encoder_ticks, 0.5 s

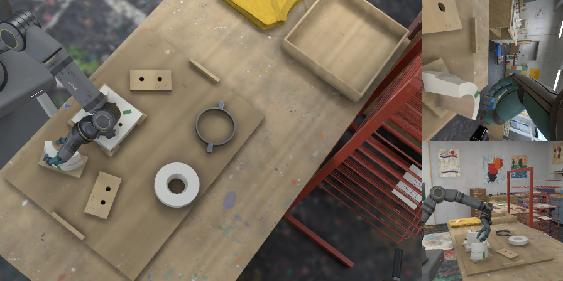R joints -53 36 -37 86 -26 92 66, 422 49 141, -58 -35 -74, 52 -86 0, 39, tips 13 14 104, 18 65 105, 4 65 105. Torso joints 509. Base. Camera 1016 -78 1847, -20 28 -94, 58 80 12
1442,2453,1622,3031,1757,3097,2796,39,13,14,104,18,65,105,4,65,105,509,0,0,2048

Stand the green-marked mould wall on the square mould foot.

1447,2467,1627,3038,1762,3084,2802,39,13,14,104,18,64,105,3,65,105,509,0,0,2048
